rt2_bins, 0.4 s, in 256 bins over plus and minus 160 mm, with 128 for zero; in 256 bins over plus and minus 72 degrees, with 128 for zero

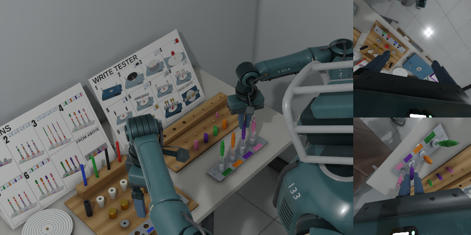R 308 -412 989, 0 0 -100, 85 52 0, 10. L 452 110 1203, 0 0 -100, 0 100 0, 110. Base. Camera 144 819 2134, 23 -71 -67, -96 -27 -4

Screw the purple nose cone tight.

0 128 128 126 128 128 108 238 128 128 128 128 128 128 0 128 128 128
